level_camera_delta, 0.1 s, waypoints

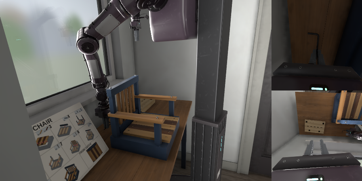R 11 -26 1258, 0 100 4, -29 4 -96, 22. L -220 487 899, 0 100 0, 92 0 -38, 4. Base. Camera 546, -2 29 96, 100 7 0

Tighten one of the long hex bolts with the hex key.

R492500476508475500500 L500427499500499500496 B500500500
